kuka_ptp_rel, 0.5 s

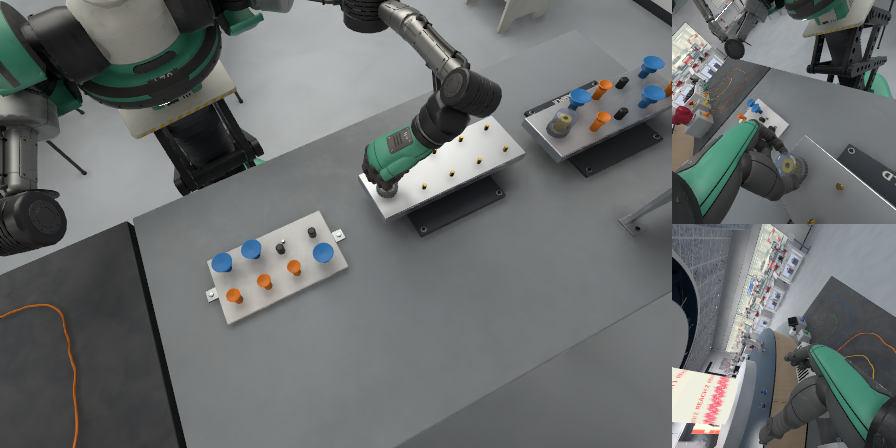R joints 79 18 13 126 -33 -107 96, 422 -484 494, 95 -30 10, -26 -91 -32, 96, tips 15 -12 123, 21 106 124, 4 106 125, -13 107 122, -28 104 102. L joints 100 43 -77 58 119 -104 -92, 565 259 103, 1 3 -100, 42 91 3, 19, tips 21 -23 125, 16 -69 125, 6 -45 63, -10 -41 57, -22 -41 51. Torso joints 185. Base. Camera 850 21 665, -41 17 -90, 53 85 -8

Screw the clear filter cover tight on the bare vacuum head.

R: PTP_REL {A1 0.22, A2 0.06, A3 -0.09, A4 0.37, A5 -0.06, A6 -0.40, A7 -0.24}
L: PTP_REL {A1 -0.20, A2 8.37, A3 -0.99, A4 11.54, A5 1.55, A6 12.09, A7 16.12}
L: GRIP(28.4)
L: SET_thumb({thumb_x 1.7, thumb_y 12.5, thumb_z 1.2})
L: SET_index({index_x 0.0, index_y -12.5, index_z 1.3})
L: SET_middle({middle_x 0.0, middle_y 0.8, middle_z 1.6})
L: SET_ring({ring_x 0.2, ring_y 0.4, ring_z 1.6})
L: SET_little({little_x -0.4, little_y 1.0, little_z 2.1})
SET_base({forward 0.4, left 0.1, turn_left -0.06})
